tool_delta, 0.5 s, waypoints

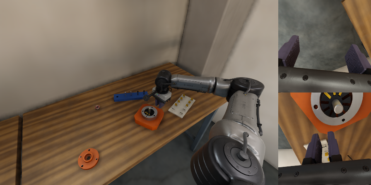R 120 542 538, 0 100 0, -66 0 75, 16. L -366 359 -72, 0 100 0, 26 0 97, 94. Base. Head -75 40. Camera 1517, 0 65 76, 100 0 0

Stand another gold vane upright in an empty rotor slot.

R421487527499500584500 L500499500 B500500500
